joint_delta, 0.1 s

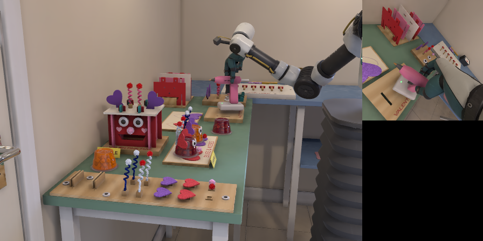R joints 30 39 95 3 -105 57, 473 -539 162, 0 0 -100, 35 -94 0, 28, tips 16 23 124, 24 67 125, 6 66 125, -10 42 56, -22 41 51. Torso joints 360. Base. Camera 345 1119 434, 20 -94 -27, -98 -20 0

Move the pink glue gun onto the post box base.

R486496497497513508485t502525492i498487496m499487495r500500500l501499501 B500500500
